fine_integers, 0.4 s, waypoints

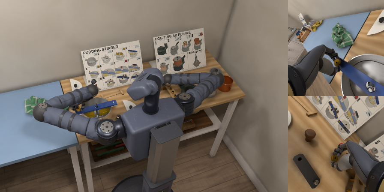R 495 -295 15, 0 0 -100, 98 18 0, 21, tips 15 29 124, 24 66 125, 7 65 125, -10 40 60, -21 40 55. L 461 261 123, 0 -1 -100, -58 -81 1, 21, tips 15 -28 124, 24 -64 125, 6 -64 125, -10 -43 56, -22 -42 51. Base. Camera -761 517 1520, 60 -35 -72, -45 -89 6
49458,-29508,1520,20076,24155,13,2121,1536,2925,12432,2391,6607,12502,654,6485,12525,-959,4022,6007,-2122,3950,5514,46074,26126,12339,29841,-9625,17,2099,1510,-2798,12433,2426,-6378,12534,624,-6416,12529,-1006,-4323,5556,-2206,-4240,5074,0,0,0

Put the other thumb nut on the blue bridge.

49674,-28116,3861,20075,24156,15,646,1532,3653,12262,2343,6249,12414,638,6082,12388,-961,4127,5744,-2131,4101,5200,46076,26162,12368,29864,-9567,18,648,1601,-3738,12224,2268,-5880,12403,607,-5954,12363,-1019,-4350,5546,-2168,-4239,5067,3,1,4
